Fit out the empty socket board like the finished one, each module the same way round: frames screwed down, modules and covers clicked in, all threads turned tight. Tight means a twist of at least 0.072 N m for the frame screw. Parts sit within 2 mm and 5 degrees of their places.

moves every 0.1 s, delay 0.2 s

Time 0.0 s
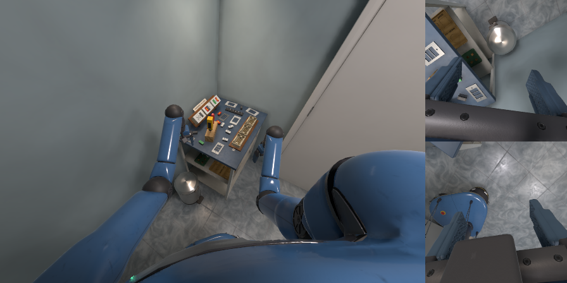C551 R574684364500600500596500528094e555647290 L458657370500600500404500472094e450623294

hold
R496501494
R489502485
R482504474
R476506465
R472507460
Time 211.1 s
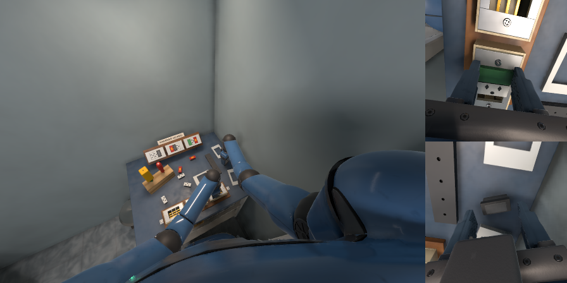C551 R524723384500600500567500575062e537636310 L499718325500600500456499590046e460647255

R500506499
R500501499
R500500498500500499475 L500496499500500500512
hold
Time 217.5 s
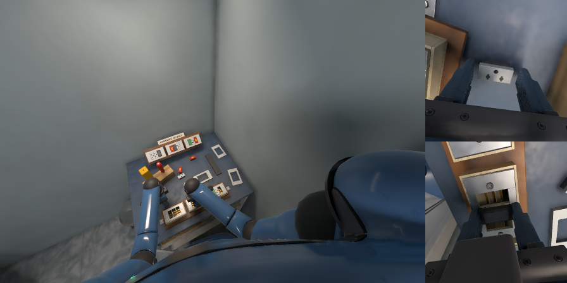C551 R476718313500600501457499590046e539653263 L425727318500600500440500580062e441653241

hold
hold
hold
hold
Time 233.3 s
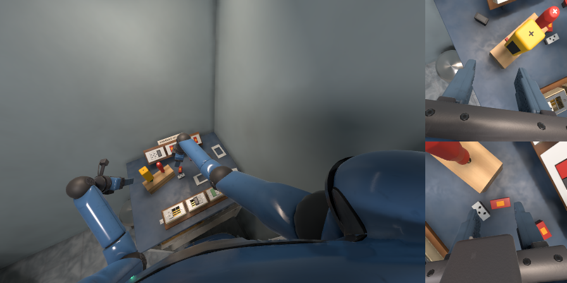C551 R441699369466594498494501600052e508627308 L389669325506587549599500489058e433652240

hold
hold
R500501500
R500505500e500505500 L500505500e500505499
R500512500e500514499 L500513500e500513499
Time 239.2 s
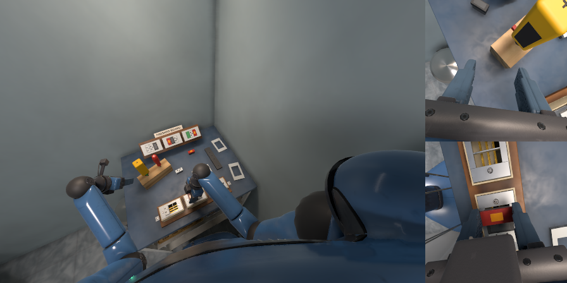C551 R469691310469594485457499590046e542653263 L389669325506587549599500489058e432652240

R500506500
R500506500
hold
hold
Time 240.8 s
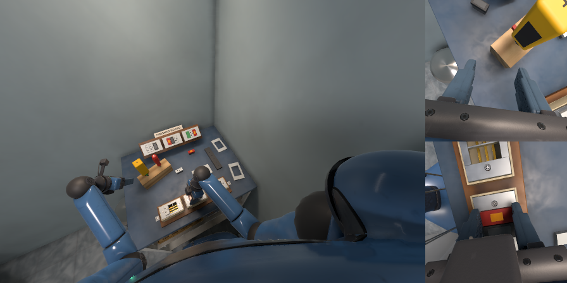C551 R469696310468594485457499590046e543653262 L389669325506587549599500489058e432652240

hold
R500499499
hold
hold
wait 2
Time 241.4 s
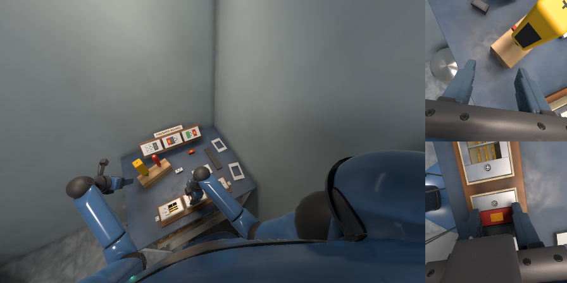C551 R469697310469594486457499590046e543653262 L389669325506587549599500489058e432652240

hold
hold
hold
R500500500500500500512
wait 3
R500498500500500500504 L498501502500501500504
R499492502500501500500 L493506510500502500500
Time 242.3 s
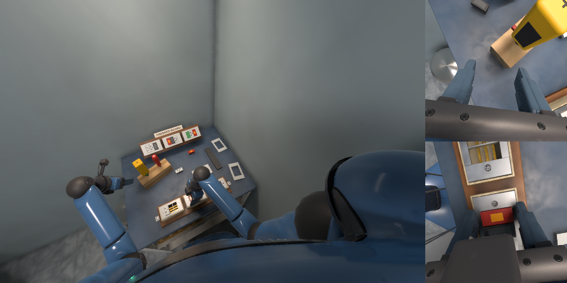C551 R469697310469594486457499590058e542653262 L389669325506587549599500489058e432652241

R497487505500504499500 L487513519501504500500
R494489512501512497500 L483520529501507500500
R491494519502520496500 L481524537500509500500
R486501529501526494500 L482526542500509500500
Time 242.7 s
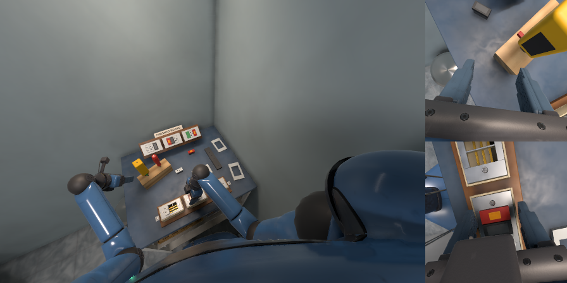C551 R467692313469595489465499594062e540653264 L384675333509586549598500482062e427650246

R482504537500529493500 L486527544500509500500
R481506538500530493500 L492527545500509501500
R483507536500531493500 L497526546501509501500
R484506533499530493500 L501524543501509500500
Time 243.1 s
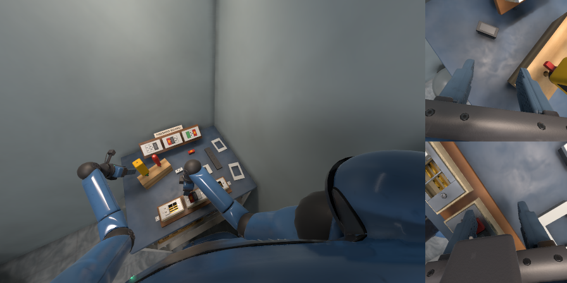C551 R462693325476597500501500600062e534652270 L379685349516587547595499470062e420645257

R485505531498529493500 L504522539501508500500
R485506531497530493500 L505517532500506501500
R484506532497531494500 L506512524500504501500
R484506531496531495500 L503507513
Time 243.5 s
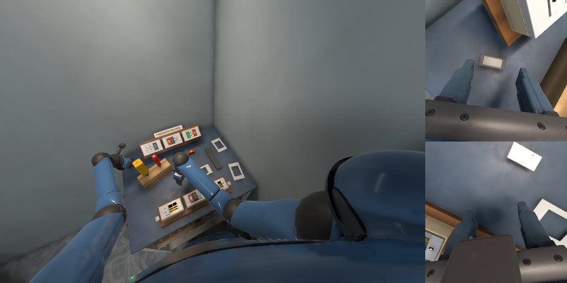C551 R454697342490599505550500586062e518644284 L380697369522587545590499457062e410631277

R485505529495529495500 L501502504501501500500
R488503521496522497500
R492502514498515498500 L500499499500500500500
R496502507499508499500
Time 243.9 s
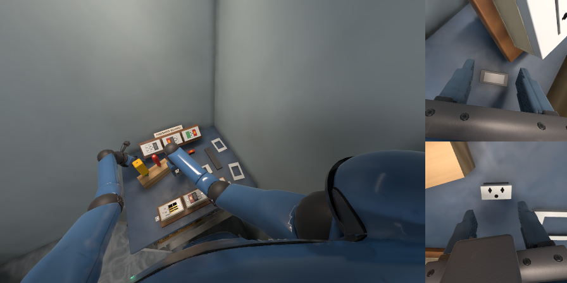C551 R447699353499600502579500561062e507635295 L381699372523586545589500455062e409627281

R499500503499503500500
R500500501500501500500
hold
hold
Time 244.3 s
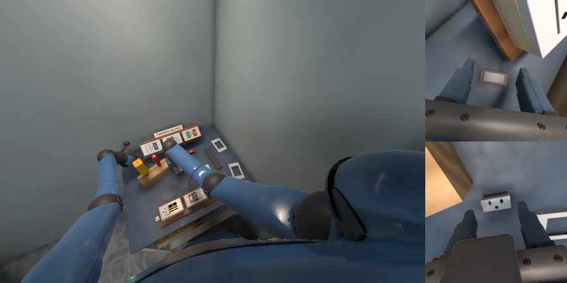C551 R446700356500600500586500552062e502629301 L381699372523586545589500455062e409627281

hold
R500507499
R501514499
R500516500
R500513500
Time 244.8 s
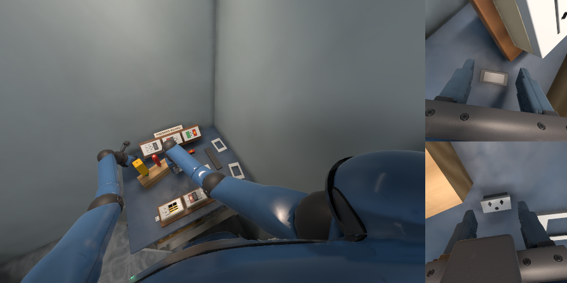C551 R446702356500600500586500552062e502628302 L381699372523586545589500455062e409627281

R500507500
hold
hold
R500499500500501500475
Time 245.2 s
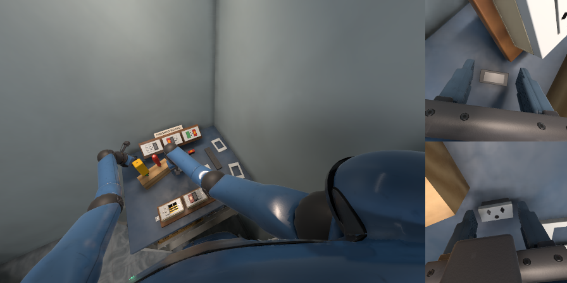C551 R446707356500600500586500552062e501627302 L381699372523586545589500455062e409627281

hold
R500500500
hold
hold
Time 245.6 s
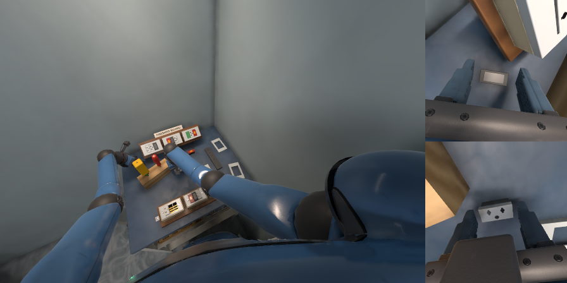C551 R446707356500600500586500551047e501627302 L381699372523586545589500455062e409627281

hold
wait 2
R500489496
R500479492500498500500
R500479486500490500500
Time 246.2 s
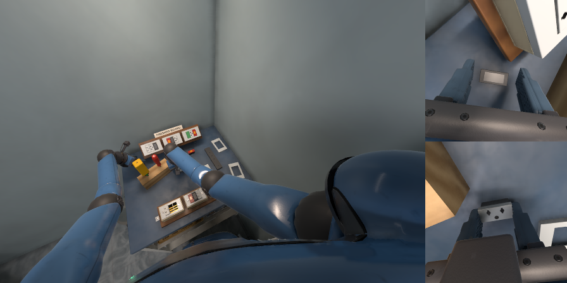C551 R446706356500600500586500551046e501627302 L381699372523586545589500455062e409627281

R501483479500481500500
R501485467500473500500
R500487457499468500500
R500490453499466500500
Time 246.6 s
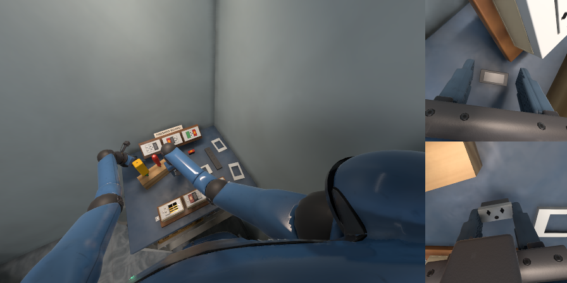C551 R446697346500600501570500572046e506635293 L381699372523586545589500455062e409627281

R500492453500466500500
R500493454500466499500
R500493454500466499500
R500493454499466500500
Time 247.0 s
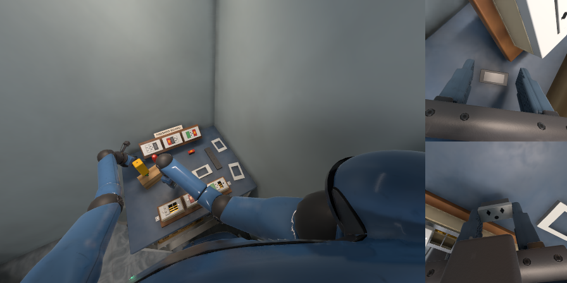C551 R446693326500600500524500597046e512643281 L381699372523586545589500455062e409627281

R500494454499467500500
R500495456500469500500
R501496461500473500500
R501500474499481500500
